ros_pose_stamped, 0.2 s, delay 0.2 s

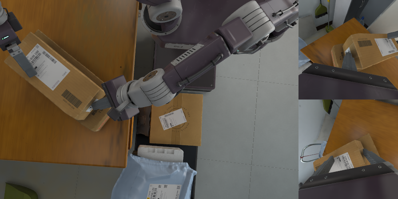R 282 -583 1024, 43 6 -90, -68 -64 -37, 110. L 399 -368 980, 15 -67 -73, -86 -45 23, 0. Camera 434 -213 1704, -9 0 -100, -7 100 1
right_pose: {position: {x: 0.2822, y: -0.5833, z: 1.0238}, orientation: {x: -0.886, y: 0.406, z: -0.186, w: 0.121}}
right_gripper: {position: 0.1100}
left_pose: {position: {x: 0.3987, y: -0.3680, z: 0.9805}, orientation: {x: 0.815, y: -0.447, z: 0.246, w: 0.276}}
left_gripper: {position: 0.0000}

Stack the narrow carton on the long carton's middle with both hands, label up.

right_pose: {position: {x: 0.2708, y: -0.5972, z: 1.0305}, orientation: {x: -0.882, y: 0.411, z: -0.187, w: 0.134}}
left_pose: {position: {x: 0.4042, y: -0.3530, z: 0.9849}, orientation: {x: 0.813, y: -0.451, z: 0.240, w: 0.278}}
left_gripper: {position: 0.0001}
